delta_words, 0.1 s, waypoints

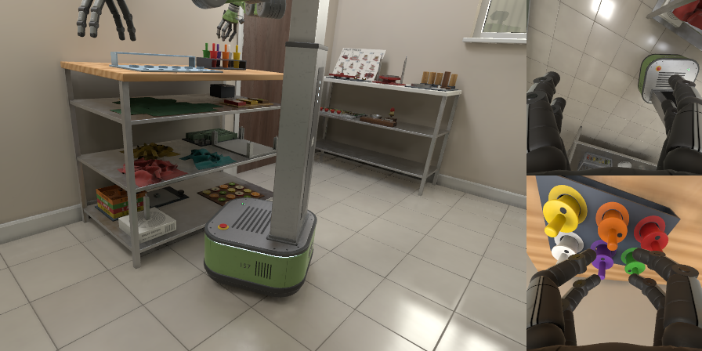R -226 -69 2059, -30 94 18, -51 0 -86, 43, tips 19 -29 146, 18 30 146, -18 27 146, -18 -27 146. L -413 -20 960, 0 100 0, 29 0 96, 126, tips 18 74 147, 18 -74 147, -18 -74 147, -18 74 147. Base. Camera 962, 2 34 94, 100 -7 0

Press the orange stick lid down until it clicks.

R right 53 up 25 near 65 tipaway 0 open 1t500499500i500500500m500502500r500498500 L right 0 tipaway 0 B500500500
